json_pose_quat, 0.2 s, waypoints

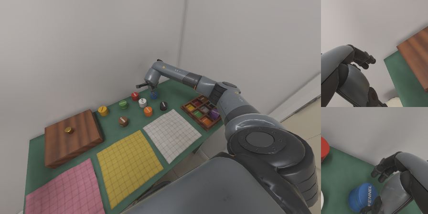R 690 -248 865, 2 -15 -99, 96 -26 5, 63, tips 17 7 124, 27 86 125, 6 87 125, -13 41 66. L 420 438 1059, 0 -1 -100, -96 -26 0, 96, tips 17 13 122, 29 -106 123, 6 -107 125, -18 -107 121. Base. Head -26 49. Camera 121 -34 1378, 59 -29 -75, -44 -90 0
{"right": {"position": [0.690, -0.248, 0.865], "rotation": [0.064, 0.793, 0.604, -0.038], "gripper": 0.063, "thumb": [0.017, 0.007, 0.124], "index": [0.027, 0.086, 0.125], "middle": [0.006, 0.087, 0.125], "ring": [-0.013, 0.041, 0.066]}, "left": {"position": [0.420, 0.438, 1.059], "rotation": [0.003, 0.795, -0.607, 0.001], "gripper": 0.096, "thumb": [0.017, 0.013, 0.122], "index": [0.029, -0.106, 0.123], "middle": [0.006, -0.107, 0.125], "ring": [-0.018, -0.107, 0.121]}, "base": [0.000, 0.000, 0.000], "head": [-0.451, 0.851]}

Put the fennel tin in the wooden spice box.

{"right": {"position": [0.689, -0.251, 0.856], "index": [0.028, 0.087, 0.125]}}
